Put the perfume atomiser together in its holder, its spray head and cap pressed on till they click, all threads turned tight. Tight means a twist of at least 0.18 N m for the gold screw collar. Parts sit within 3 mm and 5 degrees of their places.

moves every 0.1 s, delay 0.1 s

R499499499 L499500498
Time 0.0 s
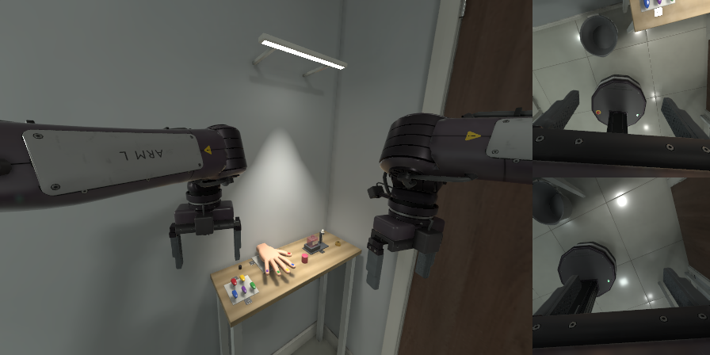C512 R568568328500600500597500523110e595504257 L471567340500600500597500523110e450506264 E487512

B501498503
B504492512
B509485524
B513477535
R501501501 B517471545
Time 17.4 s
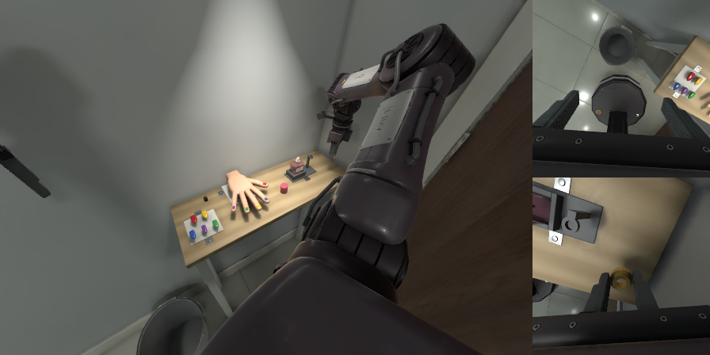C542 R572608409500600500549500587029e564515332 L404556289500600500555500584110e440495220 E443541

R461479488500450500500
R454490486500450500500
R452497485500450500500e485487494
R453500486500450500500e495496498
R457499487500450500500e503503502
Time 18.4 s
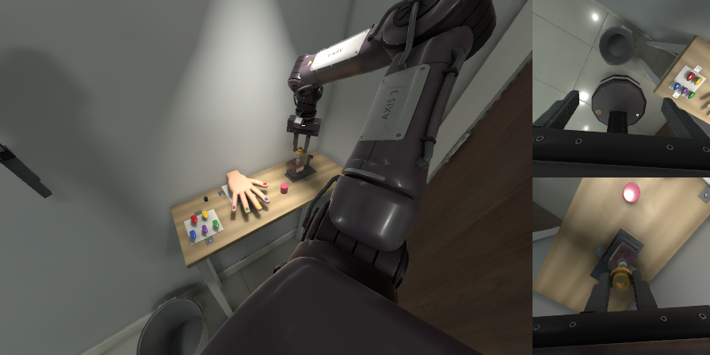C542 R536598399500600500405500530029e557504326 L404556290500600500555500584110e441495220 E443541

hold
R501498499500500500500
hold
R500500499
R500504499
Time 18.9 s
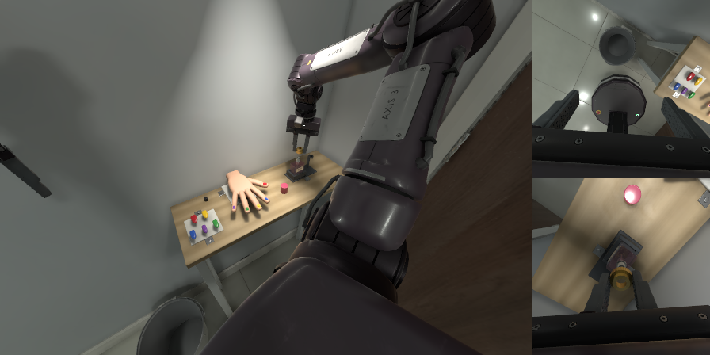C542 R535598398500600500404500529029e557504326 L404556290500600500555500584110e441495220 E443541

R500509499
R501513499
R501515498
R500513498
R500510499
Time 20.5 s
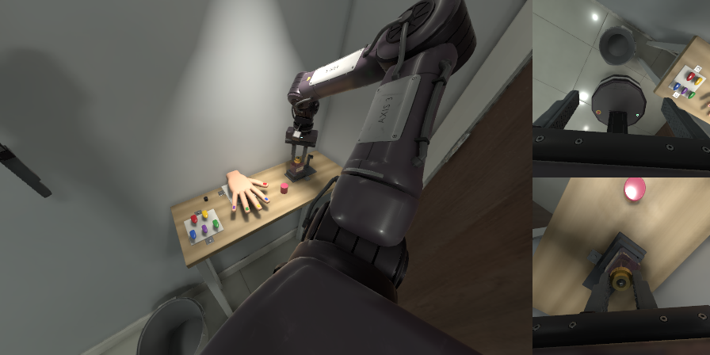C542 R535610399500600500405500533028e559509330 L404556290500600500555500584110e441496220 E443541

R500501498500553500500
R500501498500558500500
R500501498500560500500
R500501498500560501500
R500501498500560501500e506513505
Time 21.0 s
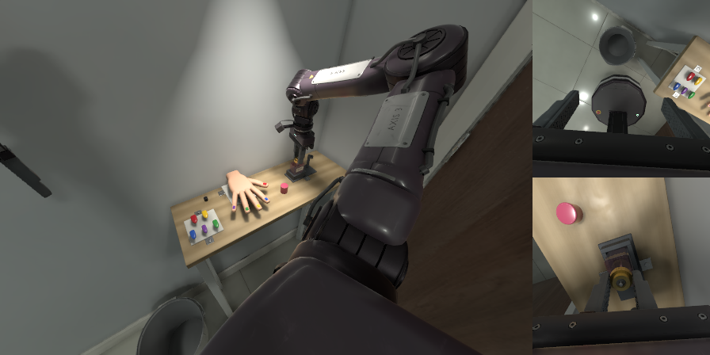C542 R535610399501600500480500598028e566517332 L404556290500600500555500584110e441496220 E443541

R500501498500559500500e501506504
R500501498500559500500e498502503
R500501499500560500500e497501502
R500501499500560500500e498503503
R500501499500560500500e499502502
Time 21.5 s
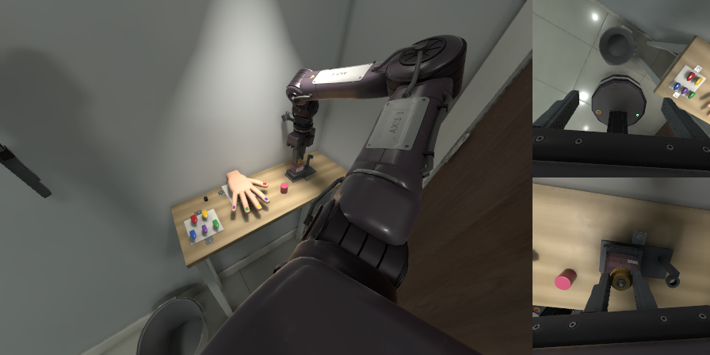C542 R535610399500600500579500561028e568520333 L404556290500600500555500584110e441496220 E443541

R500501499500560500500e498500501
R501501499501558500500e501504502
R501501499501550500500
R500501499500540500512
R500500498500523501500
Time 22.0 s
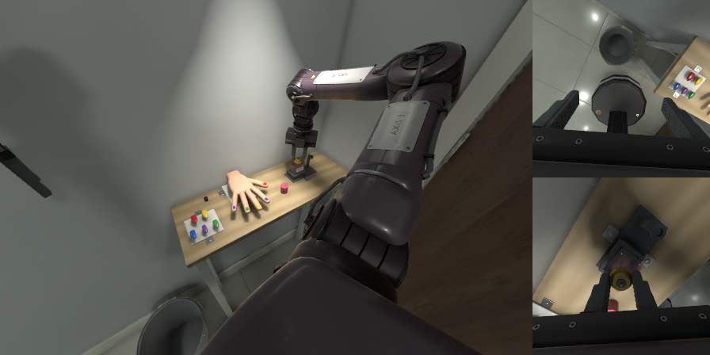C542 R535610399501600500594499465028e569522334 L404556290500600500555500584110e441496220 E443541

hold
hold
hold
R500500499
hold
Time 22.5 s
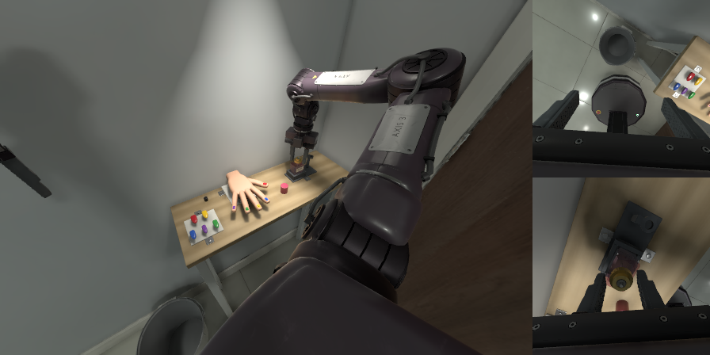C542 R535610398500600500589500453040e570524334 L404556290500600500555500584110e441496220 E443541

hold
R501497498500479500500e493492500
R501497498500457500500
R500498498500448500500
R500499498500448500500
R501499499500448500500e487485498
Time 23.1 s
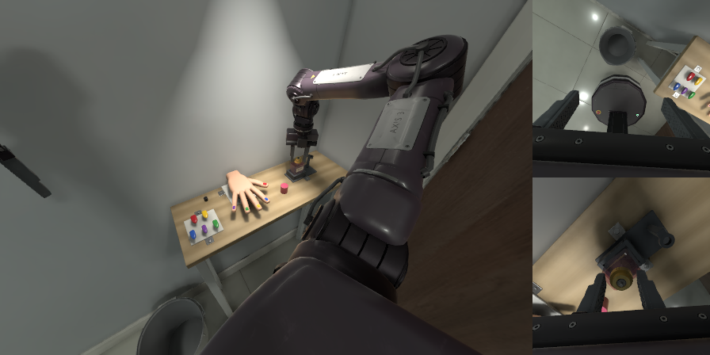C542 R535610399500600500600500503040e567519333 L404556290500600500555500584110e441495220 E443541

R501499499501448500500
R500498498501448500500
R500499498500448500500
R501499499500448500500
R501499499500448500500e482487498
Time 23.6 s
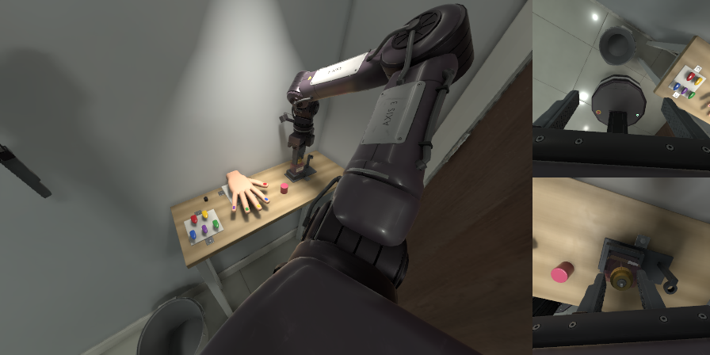C542 R535610399500600500552500585040e561512331 L404556290500600500555500584110e440496220 E443541

R500499499500448500500
R500499498500448500500
R500498498501448500500e490494499
R501498498501448500500e495498500
R501499499500448500500e496500502
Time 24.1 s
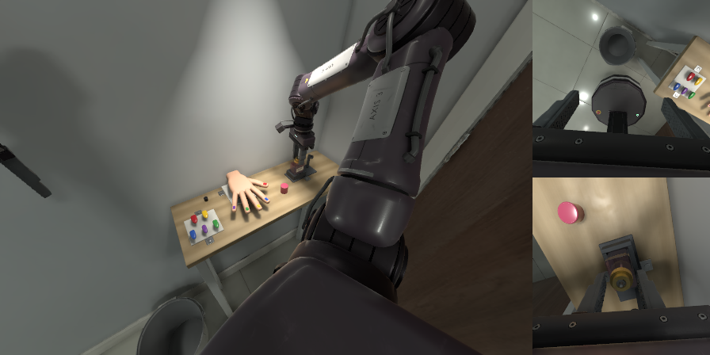C542 R535610398500600500458500591040e554505329 L404556290500600500555500584110e441495220 E443541

R500500499500450500485e497501503
R500499499500460500500e498501502
R500499498500473500500e501503502
R500498499500486500500
hold
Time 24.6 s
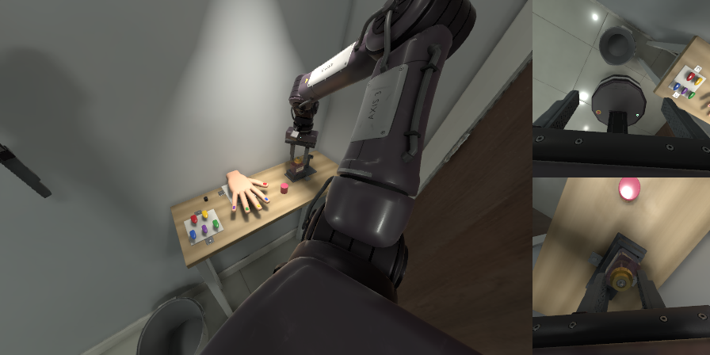C542 R535610398500600500405500533038e554505329 L404556290500600500555500584110e441495220 E443541

R501499499500500500494
R500499498501504500500
R500499498501521500500
R501500499500540500500
R501500499500552500500
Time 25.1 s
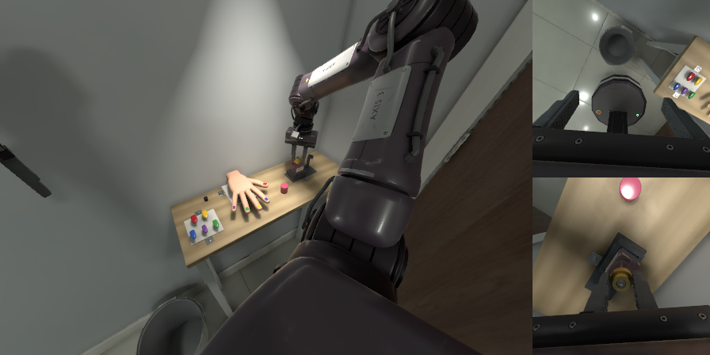C542 R535610398500600500409500541029e555506329 L404556290500600500555500584110e441495220 E443541

R501500499500557500500
R500501499500559500500
R500501499500559500500
R501500498501559500500
R501500498501559500500e508512505
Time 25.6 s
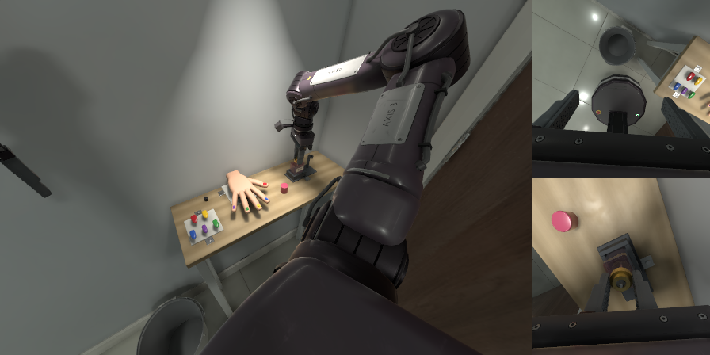C542 R535610399500600500491500600029e563514332 L404556290500600500555500584110e441496220 E443541

R501500498500559500500
R500500498500559500500e505514506
R500500498500559501500e502508504
R501500498500558501500e499504503
R500500498500559500500e498502502
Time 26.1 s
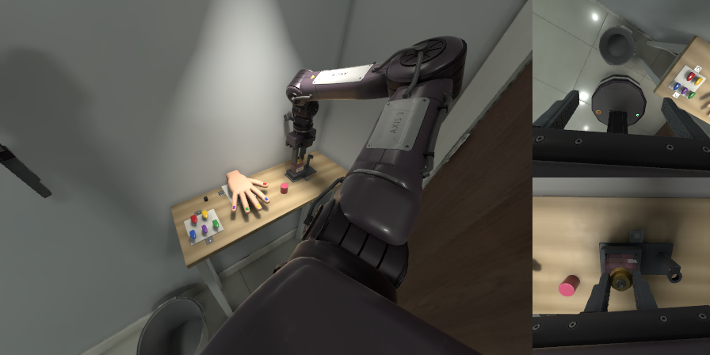C542 R535610399500600500586500551028e568520333 L404556290500600500555500584110e440496220 E443541

R500500498500558500500e500505503
R500500498500549500500
R501500499500539500512
R501500499500522500500
R500500498
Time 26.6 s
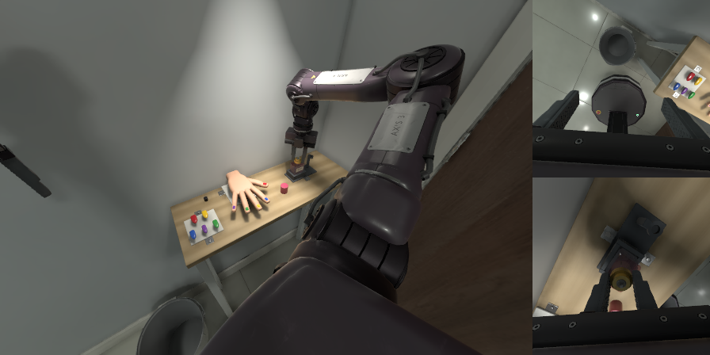C542 R535610399500600500591499459028e569523334 L404556290500600500555500584110e441495220 E443541

R500500498501501500500
hold
hold
hold
hold
R501498499500478500500
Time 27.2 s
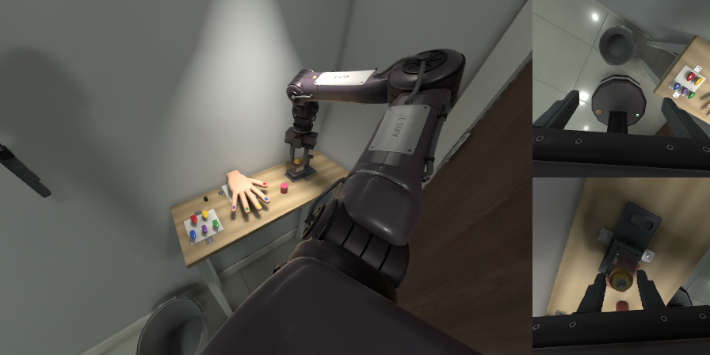C542 R535611398500600500588500453040e570524334 L404556290500600500555500584110e441495220 E443541

R501497499500456500500e490487499
R500498498500449500500
R500498498500448500500
R500499498500448500500
R501499499500448500500e486485498
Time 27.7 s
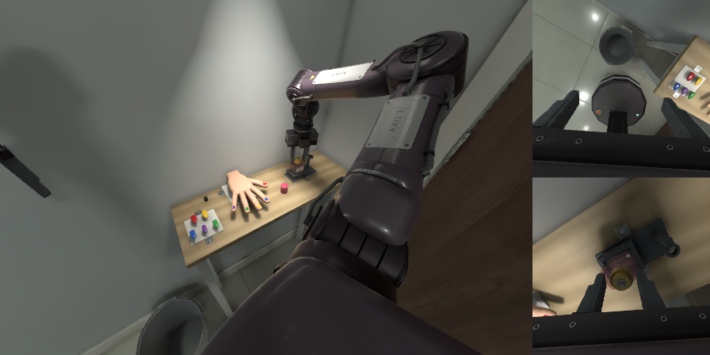C542 R535610399500600500597500523040e567518333 L404556290500600500555500584110e441495220 E443541

R501499499500448500500
R500499498500448500500
R500499498500448500500
R501498499500448500500
R500499499500448500500e482487498
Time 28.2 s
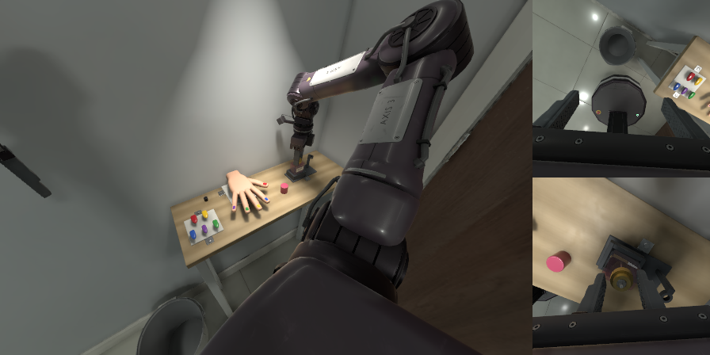C542 R535610399500600500535500594040e560510331 L404556290500600500555500584110e441495220 E443541

R500499498501448500500
R500499498501448500500e487493499
R501498499500448500500e492498501
R501499499500448500500e495500502
R501499499500450500485e499501502
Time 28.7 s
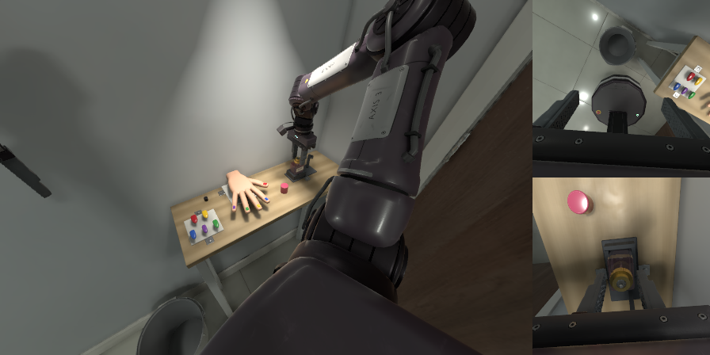C542 R535610399500600500440500580040e553505329 L404556290500600500555500584110e441495220 E443541

R500499498500461500500
R500499499500473500500e498501502
R500499498500486500500
hold
hold
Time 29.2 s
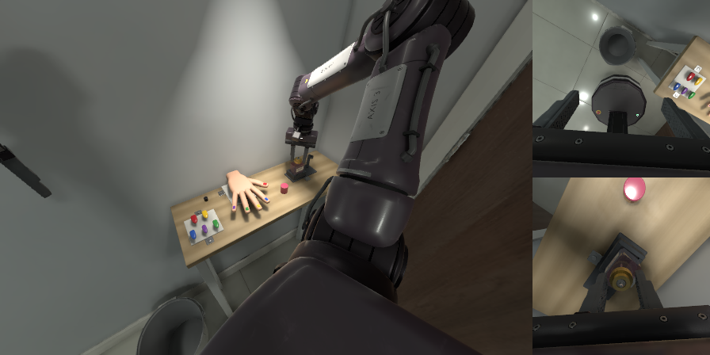C542 R535610399500600500404500529030e553505329 L404556290500600500555500584110e441495220 E443541

R501499499501503500493
R501500499501521500500e510510505
R500500499500540500500
R500501499500552500500
R500501499500558501500
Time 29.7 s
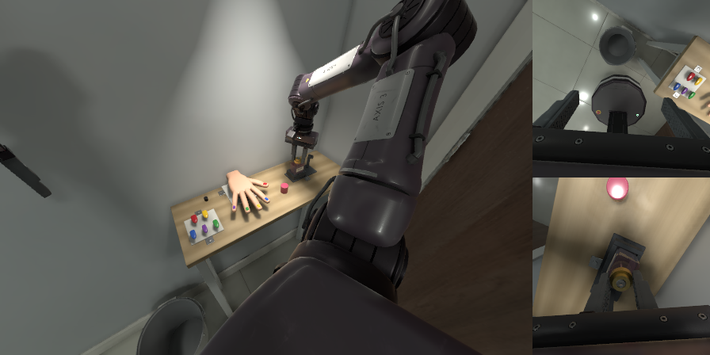C542 R535610399500600500417500556029e557507330 L404556290500600500555500584110e441495220 E443541

R500501499500559501500
R501501499500559500500
R501501498500559500500
R501501498500560500500e507512505
R500501498500560500500
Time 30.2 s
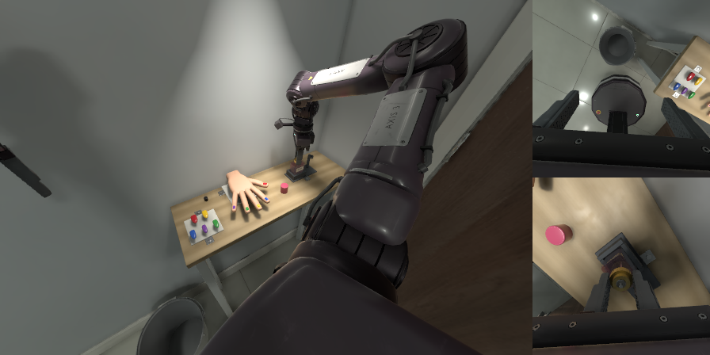C542 R535610399500600500513500599029e566517332 L404556290500600500555500584110e441496220 E443541

R500501498500559500500
R500501498500559500500e503509504
R501501498500560500500e498501502
R501501498500560500500e497499501
R501501498500558500500
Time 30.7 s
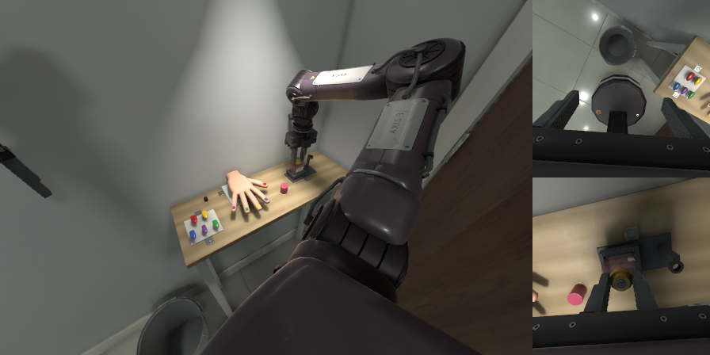C542 R535611399500600500595500532029e568521334 L404556290500600500555500584110e440496220 E443541

R501501498500550500500
R501501498500539500511e503510504
R500501498500523500500
hold
hold
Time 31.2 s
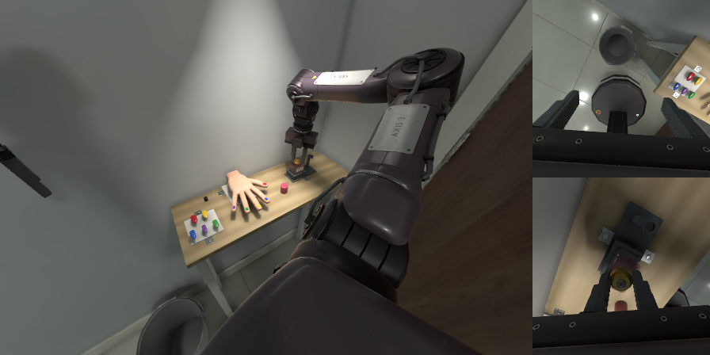C542 R535611399500600500589500454029e570524334 L404556290500600500555500584110e441495220 E443541

hold
hold
R501498498
hold
hold
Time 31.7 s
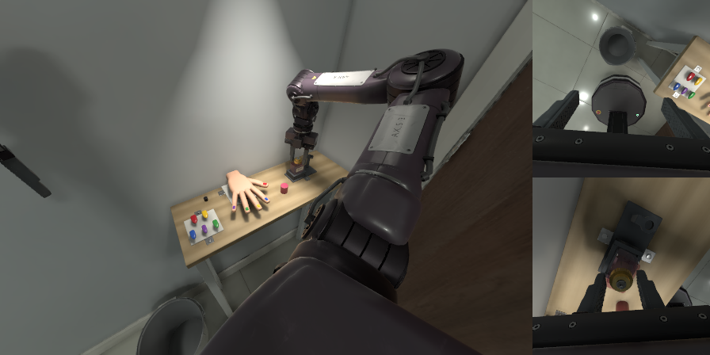C542 R535611398500600500588500453040e570524334 L404556290500600500555500584110e441495220 E443541

hold
R500498499500478500500
R500497499500456500500
R500498498500449500500e490486498
R501499498501448500500
R501499498500448500500
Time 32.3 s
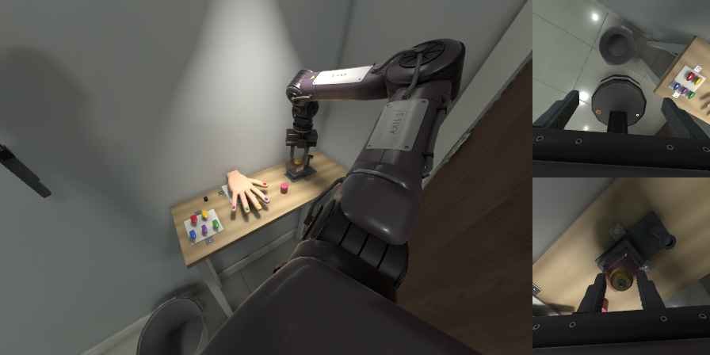C542 R535611399500600500600500503040e567520333 L404556290500600500555500584110e441495220 E443541

R500499498500448500500
R500499499500448500500e486486498
R501498499500448500500
R500498498500448500500
R500499498500448500500
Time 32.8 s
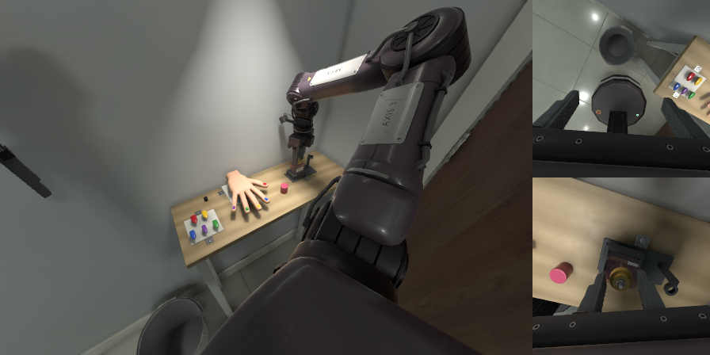C542 R535611399500600500552500585040e562512331 L404556290500600500555500584110e441495220 E443541

R501499499500448500500e482487498
R501499499500448500500
R500499499500448500500
R500499499500448500500e491496500
R500498498500448500500e498500501
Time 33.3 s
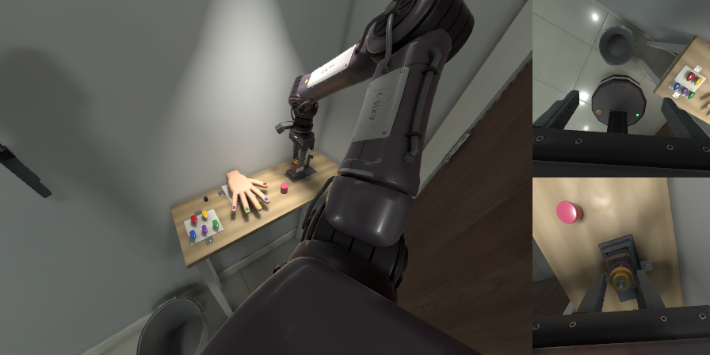C542 R535611399501600500458501591040e553505329 L404556290500600500555500584110e441495220 E443541

R501499499500450501485
R501499499500460501500e497500501
R500499498501473500500e503504502
R499499498501486500500
hold
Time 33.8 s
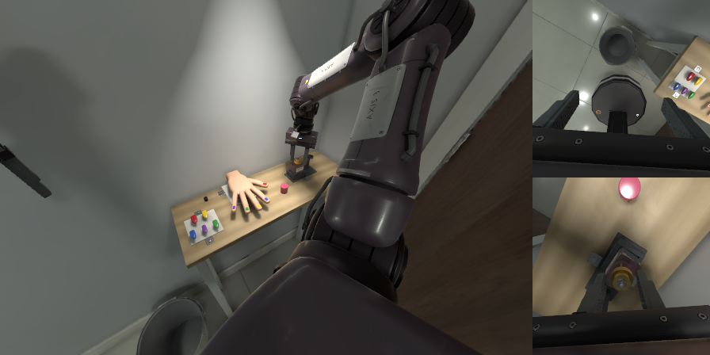C542 R535611399500600500405500530029e553505329 L404556290500600500555500584110e441495220 E443541

hold
R501499499500504500500
R501500499500521500494
R500500499500540500500
R500501499500552500500
